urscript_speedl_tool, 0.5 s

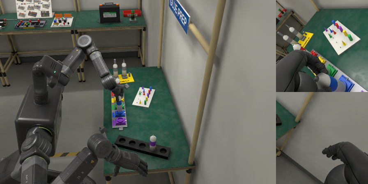R -34 875 637, 0 100 0, 98 0 20, 96, tips 15 -12 123, 21 106 124, 4 106 125, -13 107 122, -28 104 102. L -120 996 1272, 0 100 0, -29 0 -96, 26, tips 16 -25 124, 24 -65 125, 6 -67 125, -10 -43 56, -22 -42 50. Base. Camera 1898, 0 60 80, 100 0 0

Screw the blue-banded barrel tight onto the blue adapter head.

speedl(in_tool([0.000, 0.000, 0.000, 0.00, 0.00, 0.00]), a=5) # right
rq_move(0) # right
set_thumb([0.000, 0.000, 0.000]) # right
set_index([0.000, 0.000, 0.000]) # right
set_middle([0.000, 0.000, 0.000]) # right
set_ring([0.000, 0.000, 0.000]) # right
set_little([0.000, 0.000, 0.000]) # right
speedl(in_tool([-0.005, -0.011, 0.012, -0.01, 0.00, -0.18]), a=5) # left
rq_move(225) # left
set_thumb([0.000, 0.000, 0.000]) # left
set_index([0.000, 0.000, 0.000]) # left
set_middle([0.000, 0.000, 0.000]) # left
set_ring([0.000, 0.000, 0.000]) # left
set_little([0.000, 0.000, 0.000]) # left
set_base([0.000, 0.000, 0.000])
